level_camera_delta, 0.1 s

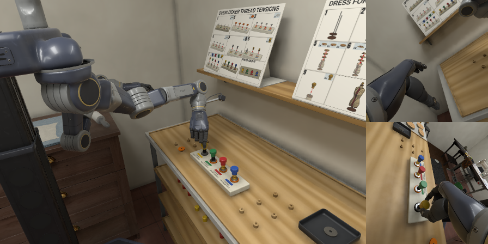R 48 504 889, 0 100 0, -4 0 -100, 12, tips 16 28 124, 15 65 125, 7 44 72, -10 40 64, -21 40 58. L -231 388 1188, 45 87 21, -78 50 -37, 96, tips 15 12 123, 21 -106 124, 4 -106 125, -13 -107 122, -28 -104 102. Base. Camera 589, -3 41 91, 100 8 0

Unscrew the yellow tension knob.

R500500500500467500488t501515496i503483494m500500497r500500497l500500498 L500500500500500500500 B500500500
